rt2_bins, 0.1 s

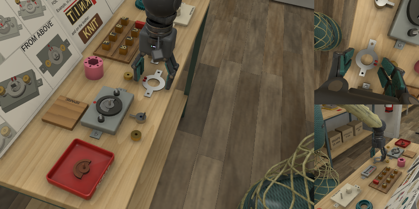R 665 -293 27, -1 0 -100, 85 -52 -1, 76. Camera 851 293 567, -22 -65 -73, -97 24 8

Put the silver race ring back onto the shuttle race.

0 128 128 125 128 128 128 82
